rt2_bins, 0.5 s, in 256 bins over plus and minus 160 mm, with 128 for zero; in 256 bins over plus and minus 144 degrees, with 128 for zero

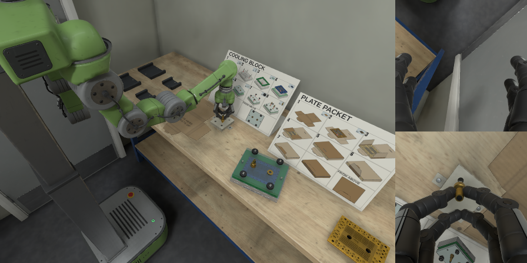R 609 -235 77, 0 0 -100, -64 77 0, 6, tips 18 -13 146, 18 9 146, -18 5 145, -18 -6 145. L 134 489 -9, 0 0 -100, -70 71 0, 126, tips 18 74 147, 18 -74 147, -18 -74 147, -18 74 147. Base. Camera -91 -759 832, 50 50 -71, 71 -70 0

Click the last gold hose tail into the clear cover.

0 128 128 141 128 128 128 255 128 128 128 128 128 128 128 128 128 128 128 128 128 128 128 128 128 128 0 128 128 128 128 128 128 128 128 128 128 128 128 128 128 128
